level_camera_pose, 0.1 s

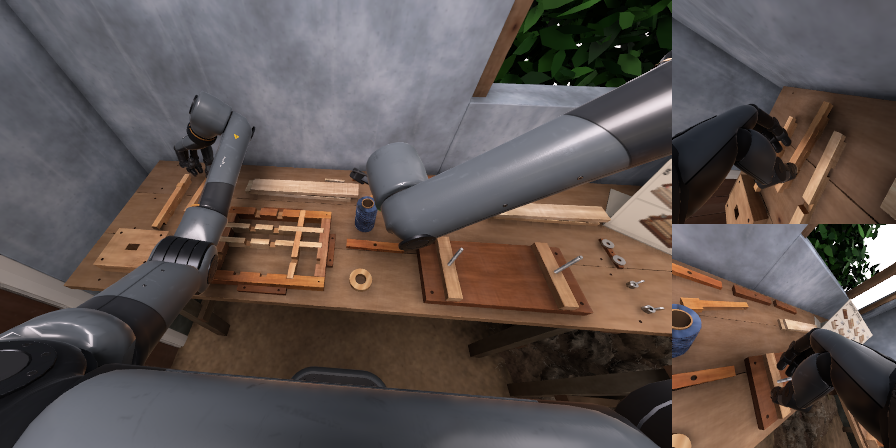R 179 420 288, 12 98 -16, 80 -1 59, 26, tips 17 26 123, 25 68 124, 6 68 125, -13 40 67. L -392 489 544, -11 97 -22, 89 0 -46, 27, tips 16 -25 124, 25 -68 125, 6 -69 125, -13 -40 67. Base. Head 4 54. Camera 582, 0 81 59, 100 0 0
R545605322512598484580499559026t500500500i500500500m500500500r500500500 L402622386489597478589500454027t500500500i500500500m500500500r500500500 B500500500 E500500

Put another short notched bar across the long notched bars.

L387623386494598480598501478027m500499500r500500499
